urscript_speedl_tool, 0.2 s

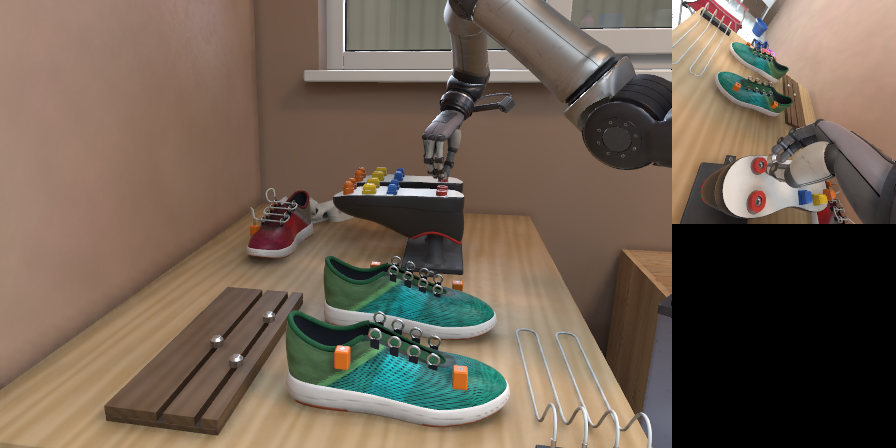R 201 187 1038, 0 100 0, -72 0 -69, 11, tips 13 29 105, 21 52 105, 5 51 106, -8 36 47. Base. Camera 382, 0 27 96, 100 0 0

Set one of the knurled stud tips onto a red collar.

speedl(in_tool([0.001, -0.002, 0.041, 0.00, 0.00, 0.00]), a=5)
rq_move(255)
set_thumb([0.000, 0.000, 0.000])
set_index([0.000, 0.000, 0.000])
set_middle([0.000, 0.000, 0.000])
set_ring([0.000, 0.000, 0.000])
set_base([0.000, 0.000, 0.00])
